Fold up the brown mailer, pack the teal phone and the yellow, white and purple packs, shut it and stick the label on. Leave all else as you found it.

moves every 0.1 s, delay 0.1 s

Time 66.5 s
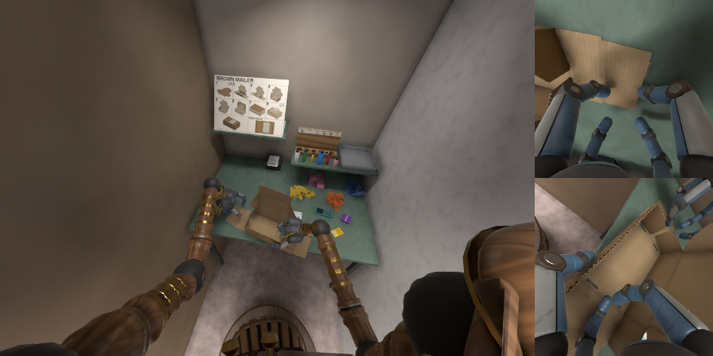C549 R517735359443575533539490592136t500421678i487500656m500577679r455500677e575680233 L452739400528595516416532456072t500546679i546501679m500454679r454500679e436668285 E492547

L501500496503500492500
L500498494507500485500
L498497493508500483500t500499500
L498497493508500482500
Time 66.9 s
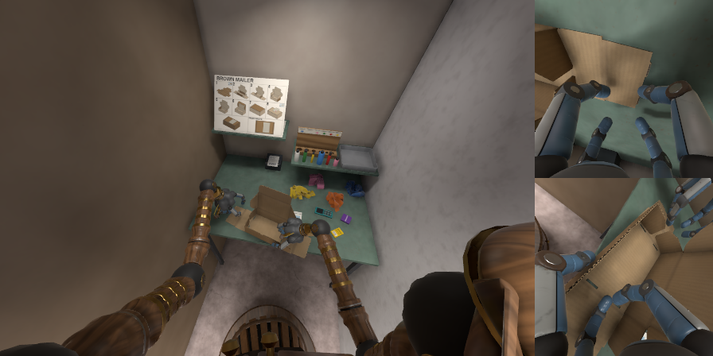C549 R517735359443575533539490592136t500421678i487500656m500577679r455500677e575680233 L451737400537591521420542458074t500547679i546500679m500454679r454500679e434670281 E492547

L499497493508500482500t500498500
L499496493508500482500t500497500
L499494493508500481500t500496499
L499492494508499482500t500494499
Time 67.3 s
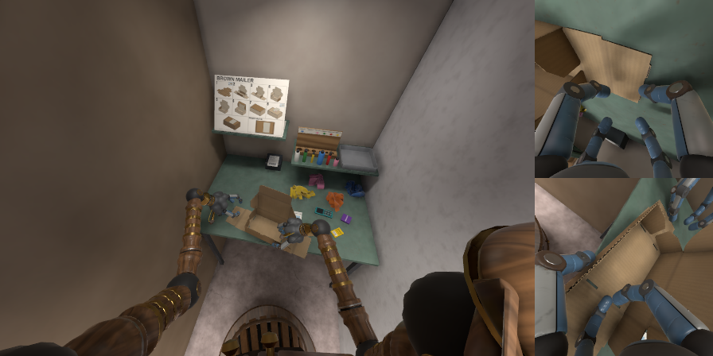C549 R517735359443575533538489592136t500421678i487500656m500577679r455500677e575680233 L450735398557576531432565466076t500550680i546500679m500454679r454500679e432673275 E492547

L502490495505499488500
L506489495t500492498
L511487496498500499500
L515486495497500501500t500493498
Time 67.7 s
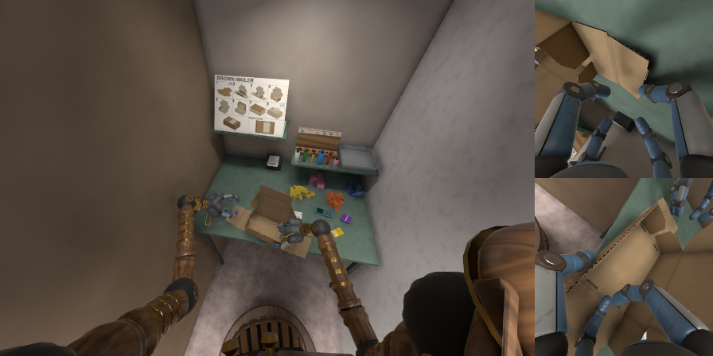C549 R517735359443575533539489592136t500422678i487500656m500577678r454500677e576680233 L449730397567564537443577471074t500548680i546500679m500454679r454500679e431674272 E492547

L519486494497500503500
L523487492496500504500
L525487491496500504500
L526487491497500503500t500501501
